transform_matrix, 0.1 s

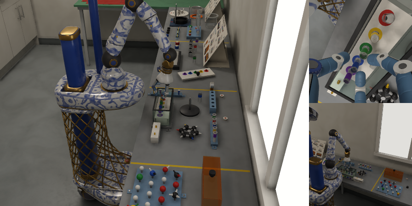R 342 -36 149, -18 -3 -98, 98 0 -18, 30, tips 0 -28 148, 18 11 147, -18 11 147. Base. Camera 521 -1664 1173, -11 83 -55, 99 12 -1
matrix: -0.007 0.984 -0.179 0.342 0.999 0.002 -0.032 -0.036 -0.031 -0.179 -0.983 0.149; gripper: 0.030; thumb: 0.000 -0.028 0.148; index: 0.018 0.011 0.147; middle: -0.018 0.011 0.147
base: 0.000 0.000 0.000

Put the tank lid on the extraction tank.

matrix: -0.008 0.983 -0.182 0.342 0.999 0.002 -0.033 -0.037 -0.032 -0.182 -0.983 0.153; gripper: 0.027; thumb: 0.000 -0.022 0.147; middle: -0.019 0.010 0.147
